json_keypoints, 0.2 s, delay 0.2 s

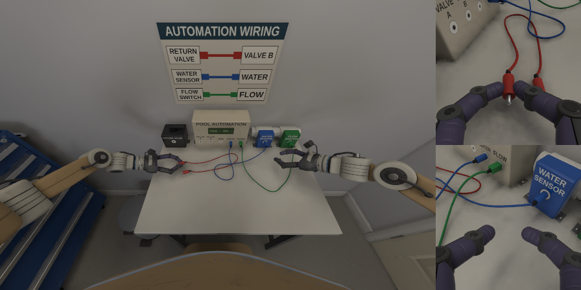R 463 -265 95, 60 57 -56, 69 -72 0, 28, tips 0 -23 146, 0 22 146. L 471 177 33, 27 -87 -41, -96 -29 -3, 7, tips 0 12 145, 0 -11 145. Base. Head 0 49. Camera 95 -1 590, 66 0 -75, 0 -100 0
{"right": {"points": [391.2, -333.3, 162.7, 446.6, -247.4, 95.5, 479.6, -282.0, 95.5], "thumb": [0.0, -22.5, 146.2], "index": [0.0, 21.9, 146.5]}, "left": {"points": [438.7, 281.4, 82.7, 458.5, 173.1, 33.2, 484.1, 180.8, 33.8], "thumb": [0.0, 12.3, 145.2], "index": [0.0, -11.1, 145.4]}, "base": [0.0, 0.0, 0.000], "head": [0.000, 0.849]}

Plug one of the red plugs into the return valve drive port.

{"right": {"points": [389.6, -268.7, 185.4, 421.8, -172.1, 117.4, 462.4, -197.7, 117.2], "thumb": [0.0, -22.1, 146.3], "index": [0.0, 22.0, 146.4]}, "left": {"points": [431.2, 300.6, 121.6, 454.1, 190.8, 77.8, 473.0, 194.3, 83.5], "thumb": [0.0, 0.5, 140.2], "index": [0.0, 5.8, 138.2]}, "base": [0.0, 0.2, 0.000]}
